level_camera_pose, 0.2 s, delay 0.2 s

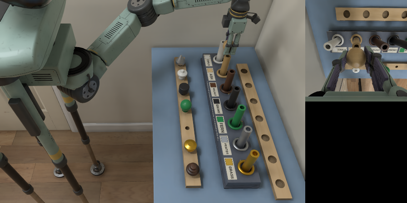R 305 698 841, 0 100 0, 2 0 -100, 42. Base. Camera 901, 0 78 62, 100 0 0
R576674460500600500502500400042 B500500500

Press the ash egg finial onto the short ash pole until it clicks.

R578676460500600500502500400031
